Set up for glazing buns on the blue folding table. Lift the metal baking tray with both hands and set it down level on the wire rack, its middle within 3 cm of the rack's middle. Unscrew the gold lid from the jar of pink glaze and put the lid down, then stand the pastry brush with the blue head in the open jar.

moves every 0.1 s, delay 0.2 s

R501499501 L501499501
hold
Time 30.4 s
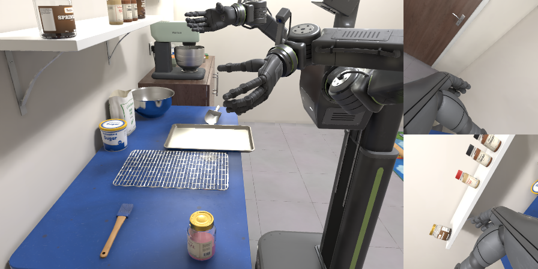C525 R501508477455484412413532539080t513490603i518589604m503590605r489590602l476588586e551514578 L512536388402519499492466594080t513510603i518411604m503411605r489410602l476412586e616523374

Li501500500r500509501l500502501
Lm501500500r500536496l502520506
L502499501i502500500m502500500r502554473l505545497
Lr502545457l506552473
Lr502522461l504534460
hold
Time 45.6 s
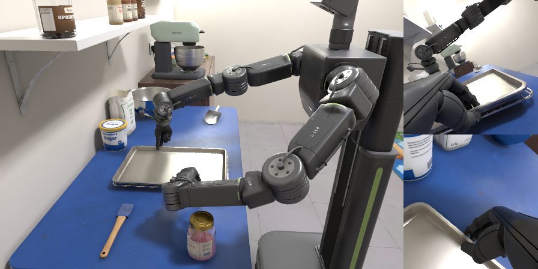C525 R455641526488591461502539592002t514532603i520549606m505545605r492536547l481535542e534573535 L497641460530579554509554416003t512474603i519459604m505458603r491464547l482465543e551595398

Rt499489501i500511499m500514500r500499504l500499503 Lt501511501i501484501m500486502r500501504l500500502
Rt499484502i499517499m500522500r500497504l501498505 Lt500519501i501479501m500481502r500501503l500501503
Rt499481502i500518500m500520501r500498505l500499503 Lt500519501i500478501m500479502r500501506l501503503
Rt500481501i500517500m500517500r500500503 Lt500516501i500481501m500481501l501502504
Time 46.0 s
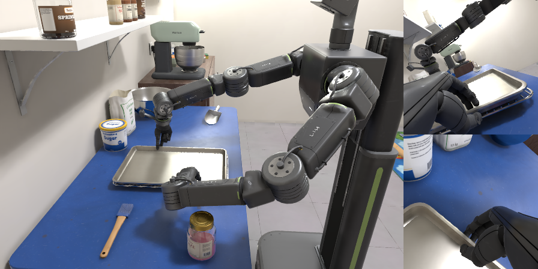C525 R455641526488592462502539592018t513525603i520556605m505555605r492535549l481534544e534573534 L497641460530579554509553416019t513480603i520448605m506447604r491465549l481465544e551595398

Rt500481500i500516500m500515500r500500503l500500501 Lt500508500i500487500r500501504
Rt500485500i500514500m500513500r500500503l501499503 Lt500503500m500493500r500500502l500500502
Ll500500501
Ll500500501
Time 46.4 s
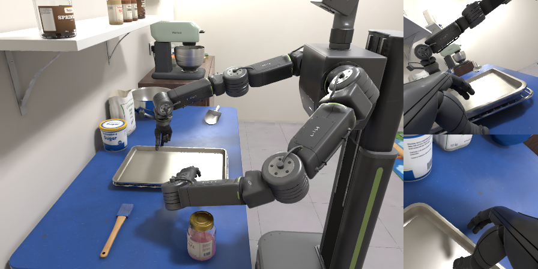C525 R455641526488592462502539592063t513502605i520578605m505577605r492534553l482533547e534573534 L497641460530579554509553416059t513497604i520426605m506426605r491466554l482467549e551595399

Rl500500501
hold
L501500500
R503498502
R503498503e499499505 L501500499
R503498504e498498508 L501498498
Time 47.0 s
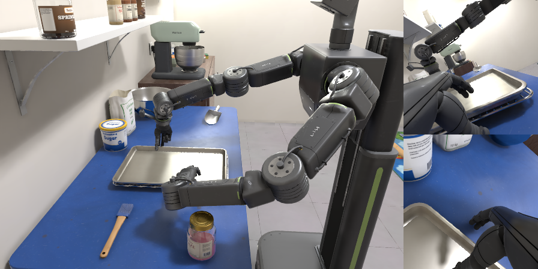C525 R455641526488592462502539592076t513495605i520584605m505583605r492534555l482533550e534573534 L497641459530579553509553416060t513497604i520424605m506424605r491466555l482467550e551595399

R503497504e498497512 L501497498
R503494505e497495513 L501494498
R503490505 L501491498
R504486505 L501486497
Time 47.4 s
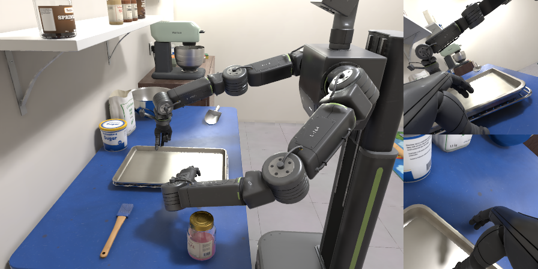C525 R455640527488592462502539592076t513495605i520584605m505583605r492534555l482533550e533572538 L497641459530579554509553416060t513497604i520424605m506424605r491466555l482467550e551594398

R506479504500503500500 L502478495500499499500
R509473503499506499500 L503470491500497499500
R515471500499512497500e496477517 L505463482501493498500
R522471495498519494500e498471509 L507459472501489497500
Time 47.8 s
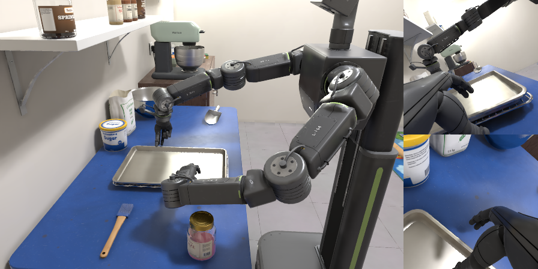C525 R456635528487592462503538592076t513495605i520584605m505583605r492534555l482533550e532566547 L497635457530579554510553416060t513497604i520424605m506424605r491466555l482467550e552591394

R530474490498527492500 L510459459502482495500
R536477486497533490500 L513461450504476494500
R539479486497537489500e501457486 L515465444505471491500
R539479486497539489500e502459483 L516469441507468489500
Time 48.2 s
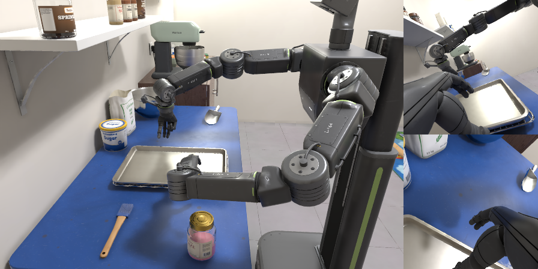C525 R463626526484592464528540588076t513495605i520584605m505583605r492534555l482533550e531554550 L499622446524577559526554420060t513497604i520424605m506424605r491466555l482467550e564583380

R539479486498540489500e504464486 L516474441509466487500
R538479485497539488500e506470493 L515479443510465487500
R538479485497539488500e505476502 L515484446512465486500
R538480485497539488500e505481513 L514488448513465485500
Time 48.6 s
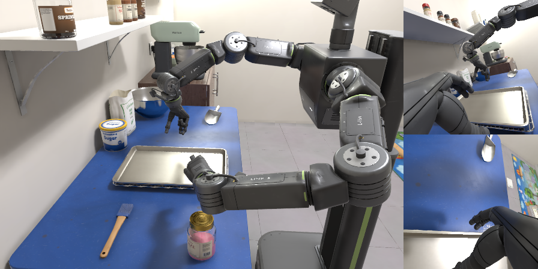C525 R476619521480593470569536563076t513495605i520584605m505583605r492534555l482533550e533539547 L504611426508569572560554441060t513497604i520424605m506424605r491466555l482467550e584568368

R538480484497539489500e505487525 L514493450514465485500
R538480483497538489500e505492532 L513496452515465485500
R538480483497538489500e507494535 L513500454517465485500
R537479483497538489500e508494534 L513502455519466485500
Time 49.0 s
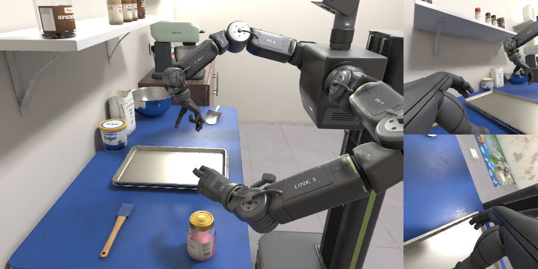C525 R490613516479595477594526523076t513495605i520584605m505583605r492534555l482533550e535533554 L509607408486557581586547481060t513497604i520424605m506424605r491466555l482467550e594549365

R537479483497539489500 L513505457520467485500e516487501
R537479483496539489500 L512508459522468485500e513491501
R537480484496539489500e515485529 L511512462522470486500
R537480484496539489500e516488530 L510516467522473487500
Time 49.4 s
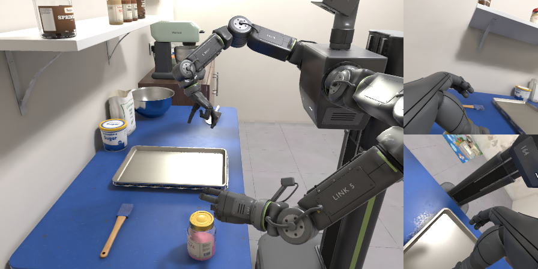C525 R501607511481597482597516483076t513495605i520584605m505583605r492534555l482533550e537530563 L512607394464545582592533522060t513497604i520424605m506424605r491466555l482467550e598543366

R537480484496538489500 L505523476518479490500
R536480484496538489500 L501530486514484493500
R533481485497535490500 L497535497509491496500
R529484487497532491500 L495536505505495498500
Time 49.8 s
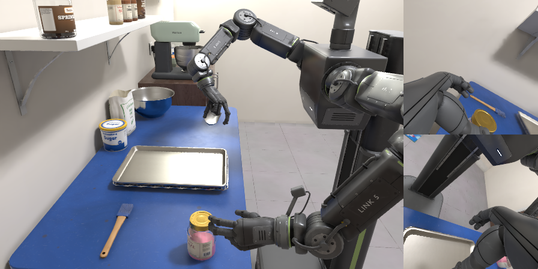C525 R516599505487598487577502436076t513495605i520584605m505583605r492534555l482533550e545522576 L515613381442530576581506559060t513497604i520424605m506424605r491466555l482467550e600544366

R523488491498524493500 L495529508
R516492494498517495500 L496521507
R509495498 L498511505
hold
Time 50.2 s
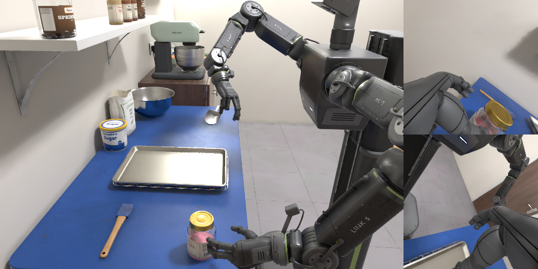C525 R526594500492599488549493413076t513495605i520584605m505583605r492534555l482533550e550516579 L513625381438527574577500564060t513497604i520424605m506424605r491466555l482467550e596553365

hold
hold
hold
hold
R501500501 L501498501
